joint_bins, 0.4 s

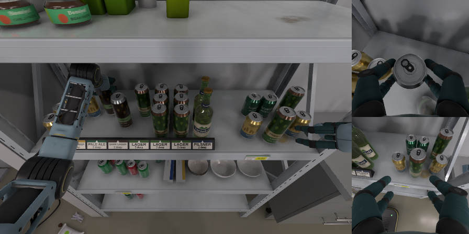R joints -7 35 44 137 60 -99 87, 417 -403 207, 70 10 -71, 14 -99 0, 75, tips 19 -46 131, 19 46 131, -19 46 131, -19 -45 131. L joints 50 17 -14 72 6 -78 113, 718 324 154, 66 21 -72, 30 -95 0, 54, tips 19 34 130, 19 -36 131, -19 -36 131, -19 35 131. Torso joints 934. Base. Head 0 45. Camera 137 0 556, 70 0 -71, 0 -100 0

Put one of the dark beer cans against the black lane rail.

128 128 128 128 128 128 128 172 128 128 128 128 128 128 128 128 128 128 128 128 107 147 146 156 180 125 72 89 128 128 128 128 128 128 128 128 128 128 128 128 128 128 128 128 128 128
